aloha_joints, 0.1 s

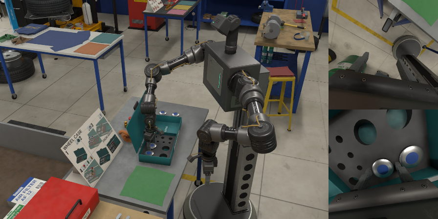R joints 75 4 -120 74 -56 -6 -161, 497 -77 885, 0 1 -100, 60 80 0, 66. L joints 94 77 -111 130 -77 -10 126, 330 451 1071, 0 0 -100, -26 -97 0, 79. Torso joints 932. Base. Camera 773 1464 2168, -19 -82 -54, -97 24 -2
[1.647, 1.346, -1.934, 2.268, -1.336, -0.167, 2.204, 0.72, 1.307, 0.070, -2.102, 1.293, -0.970, -0.105, -2.811, 0.60, 0.932, 0.000, 0.000, 0.000]

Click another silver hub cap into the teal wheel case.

[1.646, 1.347, -1.934, 2.268, -1.336, -0.168, 2.203, 0.72, 1.329, 0.079, -2.092, 1.332, -0.989, -0.107, -2.789, 0.60, 0.932, 0.000, 0.000, 0.000]
